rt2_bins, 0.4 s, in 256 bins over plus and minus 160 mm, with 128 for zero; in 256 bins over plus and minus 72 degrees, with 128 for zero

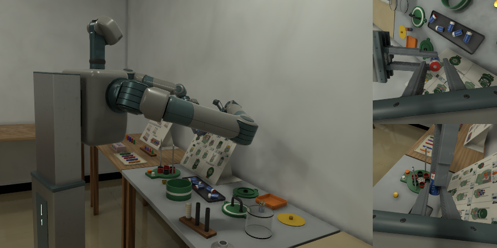R 647 -60 1034, 0 79 -62, 100 1 0, 25. L 648 -35 1055, 1 -62 -79, -23 76 -60, 41. Base. Camera -546 -1138 1348, 70 70 -16, 71 -70 4

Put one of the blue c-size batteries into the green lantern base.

0 128 128 128 128 128 128 255 128 128 128 128 128 128 254 128 128 128
